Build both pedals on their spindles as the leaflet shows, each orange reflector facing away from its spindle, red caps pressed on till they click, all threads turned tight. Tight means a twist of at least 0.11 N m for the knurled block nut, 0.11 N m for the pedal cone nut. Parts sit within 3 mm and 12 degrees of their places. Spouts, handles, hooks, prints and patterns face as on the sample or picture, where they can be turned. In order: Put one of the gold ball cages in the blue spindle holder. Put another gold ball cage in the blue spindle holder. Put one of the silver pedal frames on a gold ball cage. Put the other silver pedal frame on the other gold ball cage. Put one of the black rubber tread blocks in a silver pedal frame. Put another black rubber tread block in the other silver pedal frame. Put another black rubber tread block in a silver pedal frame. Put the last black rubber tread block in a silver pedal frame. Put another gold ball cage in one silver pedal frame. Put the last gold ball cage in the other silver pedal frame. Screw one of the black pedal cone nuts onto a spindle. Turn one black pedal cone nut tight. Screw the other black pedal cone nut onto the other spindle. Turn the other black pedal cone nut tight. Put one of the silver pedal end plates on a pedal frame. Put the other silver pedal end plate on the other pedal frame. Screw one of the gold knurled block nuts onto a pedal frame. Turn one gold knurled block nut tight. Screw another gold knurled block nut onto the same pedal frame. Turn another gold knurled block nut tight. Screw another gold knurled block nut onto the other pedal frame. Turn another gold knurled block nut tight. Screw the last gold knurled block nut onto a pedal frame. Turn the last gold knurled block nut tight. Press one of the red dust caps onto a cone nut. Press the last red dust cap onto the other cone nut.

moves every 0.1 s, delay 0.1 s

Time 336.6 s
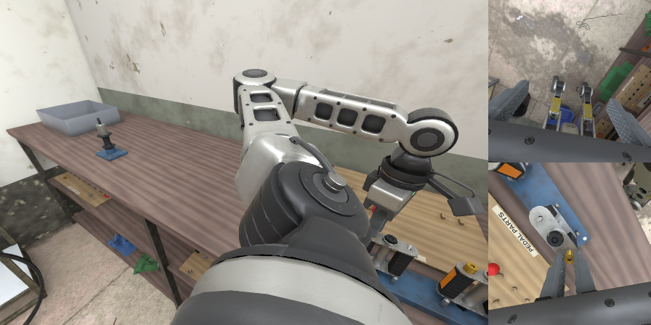C531 R567582318500600500409500458014e505522355 L393527229500600500527500596110e428484167 E426532

R500500500500554500500
R500500500500554500500
R500500500500554500500
R500500500500554500500
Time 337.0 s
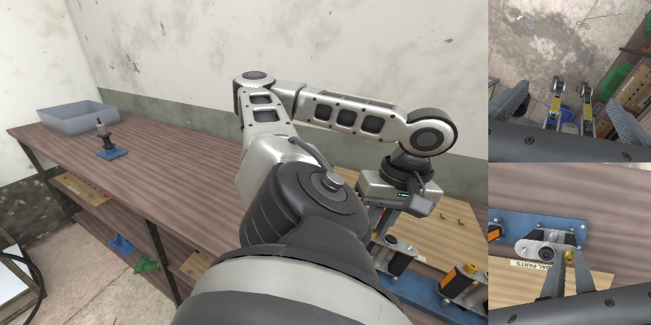C531 R567582318500600500404500528014e505523355 L393527229500600500527500596110e428484167 E426532

R500500500500554500500
R500500500500554500500
R500500500500554500500
R500500500500554500500
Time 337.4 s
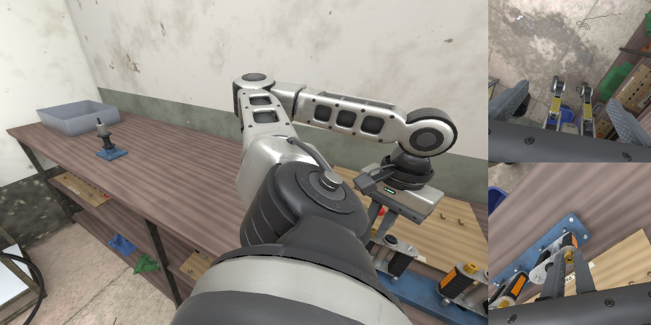C531 R567582318500600500455500589014e505524355 L393527229500600500527500596110e428484167 E426532

R500500500500551500510
R500500500500532500506
hold
hold
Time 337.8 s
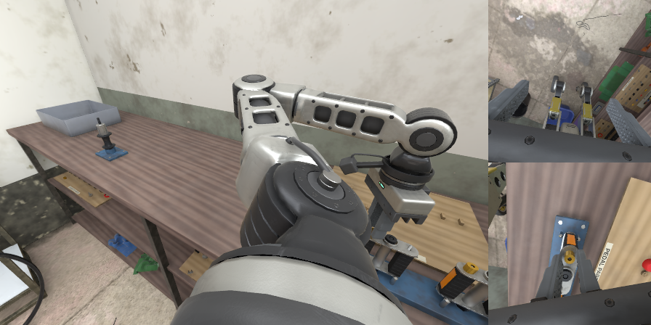C531 R567582318500600500513500599020e505524356 L393527229500600500527500596110e428484167 E426532

R500500500500496500500
R500500500500477500500
R500500500500457500500
R500500500500448500500
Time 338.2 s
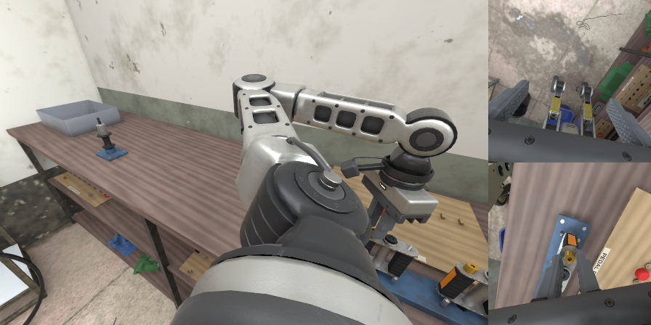C531 R567582318500600500489500599020e505524356 L393527229500600500527500596110e428484167 E426532

R500500500500446500500
R500500500500446500500e498501501
R500500500500446500500
R500500500500446500500
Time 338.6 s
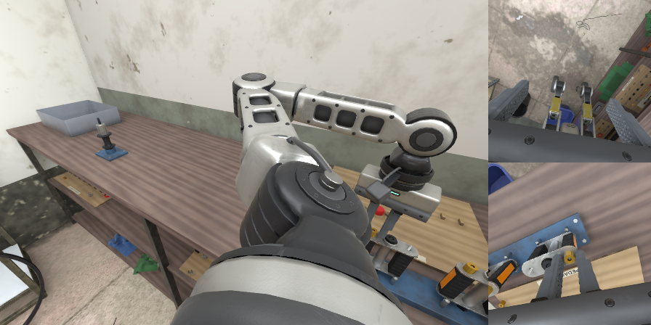C531 R567582318500600500420500560020e505523355 L393527229500600500527500596110e428484167 E426532

R500500500500446500500
R500500500500446500500
R500500500500446500500
R500500500500446500500
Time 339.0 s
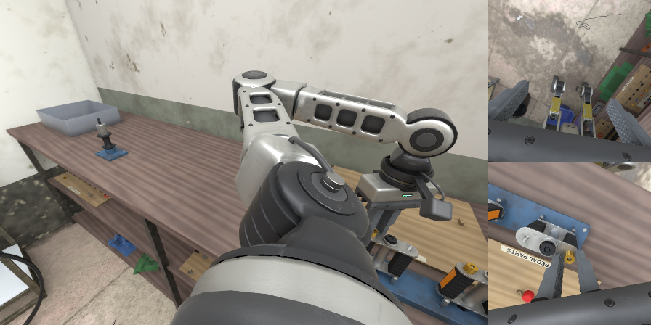C531 R567582318500600500402500482020e505522355 L393527229500600500527500596110e428484167 E426532

R500500500500446500500
R500499500500446500500
R500500500500446500500
R500500500500446500500
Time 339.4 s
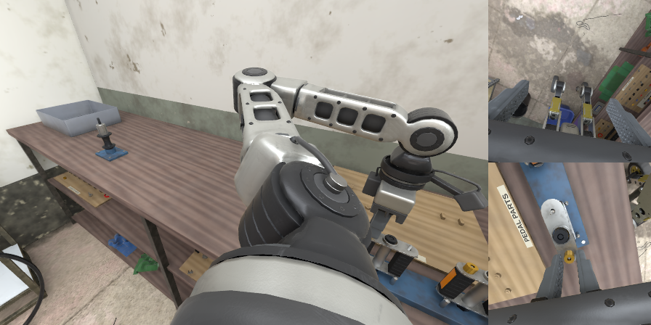C531 R567582318500600500447500415020e505521355 L393527229500600500527500596110e428485167 E426532

R500500500500446500500
R500500500500446500500
R500500500500446500500
R500500500500446500500
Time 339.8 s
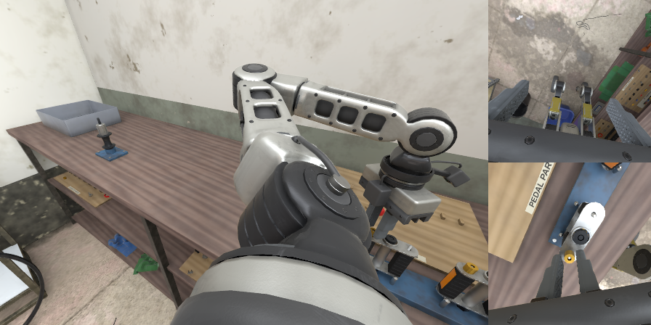C531 R567582318500600500526500403020e505519355 L393527229500600500527500596110e428484167 E426532

R500500500500446500500
R500500500500446500500e499500500
R500500500500446500500
R500500500500446501500
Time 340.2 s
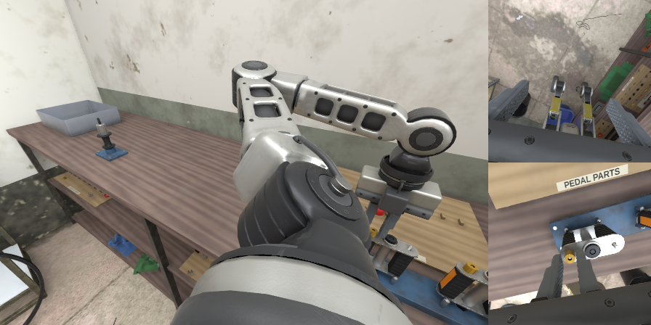C531 R567582318500600499589500454020e505518354 L393527229500600500527500596110e428484167 E426532

R500500500500446501500
R500500500500446500500
R500500500500450500500
R500500500500469500500
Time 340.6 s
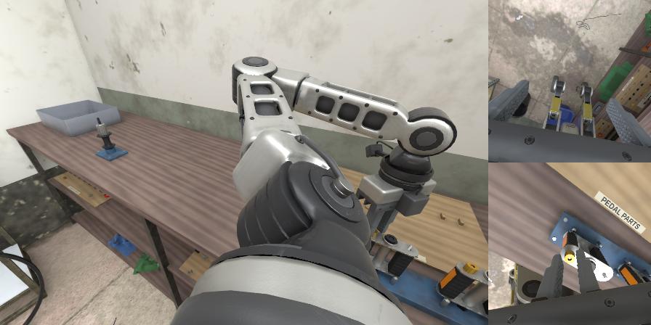C531 R567582318500600499594500533020e505516354 L393527229500600500527500596110e428484167 E426532

R500500500500489500500
hold
R500500500500500500488
hold
